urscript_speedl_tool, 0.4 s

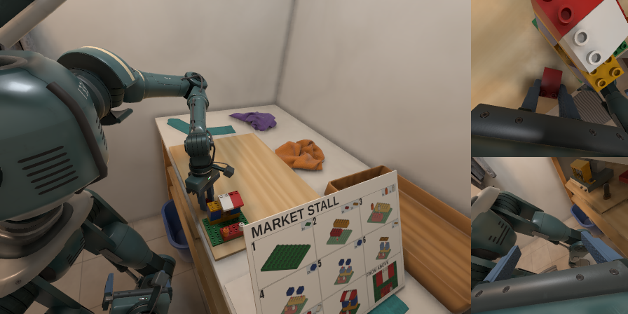R -199 580 282, -42 42 80, 89 35 28, 110. L -49 531 500, 13 99 -8, -48 -1 -88, 31. Base. Camera 1361, 5 57 82, 100 -8 0

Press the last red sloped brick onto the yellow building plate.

speedl(in_tool([0.000, 0.000, 0.000, 0.00, 0.00, 0.00]), a=5) # right
rq_move(0) # right
speedl(in_tool([0.000, -0.015, -0.032, -0.01, 0.00, 0.03]), a=5) # left
rq_move(254) # left
set_base([0.000, 0.000, 0.000])
